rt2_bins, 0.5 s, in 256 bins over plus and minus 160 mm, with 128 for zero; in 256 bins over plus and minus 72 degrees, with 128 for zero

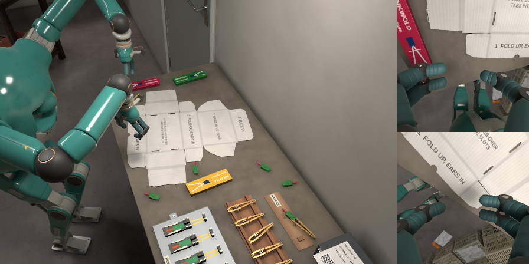R 481 -59 121, -4 14 -99, 89 -44 -10, 47, tips 0 -34 136, 12 30 131, -12 30 131. L 405 233 125, 3 -14 -99, 19 -97 15, 47, tips 0 34 135, 12 -30 131, -12 -30 131. Base. Camera 805 -866 986, -7 69 -72, 100 9 -1

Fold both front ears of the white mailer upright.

0 139 102 114 126 138 68 163 128 132 124 128 128 128 128 128 128 151 100 91 125 127 130 162 128 125 125 128 128 128 128 128 128 128 128 128
